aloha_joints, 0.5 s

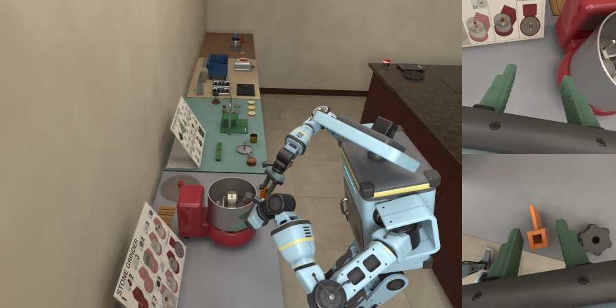R joints 95 80 -108 126 -124 44 32, 402 -339 51, 41 20 -89, 43 -90 0, 41. L joints 81 37 -51 116 -131 85 40, 553 130 284, 66 -28 -70, -39 -92 0, 54. Torso joints 482. Base. Camera 586 1051 1197, 0 -83 -56, -100 -2 2
[1.421, 0.644, -0.898, 2.022, -2.280, 1.482, 0.702, 0.49, 1.662, 1.405, -1.888, 2.198, -2.163, 0.776, 0.567, 0.38, 0.482, 0.000, 0.000, 0.000]

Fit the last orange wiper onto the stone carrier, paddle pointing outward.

[1.420, 0.644, -0.898, 2.022, -2.280, 1.481, 0.702, 0.49, 1.660, 1.406, -1.887, 2.199, -2.165, 0.776, 0.568, 0.01, 0.483, 0.000, 0.000, 0.000]
